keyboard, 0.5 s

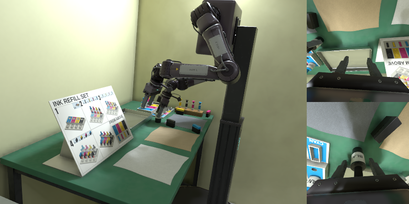R 69 442 1437, -30 95 -2, 6 0 -100, 65. L -8 329 1235, -29 94 18, -53 0 -85, 55. Base. Camera 499, 2 25 97, 100 -9 0

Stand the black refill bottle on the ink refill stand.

R> x10
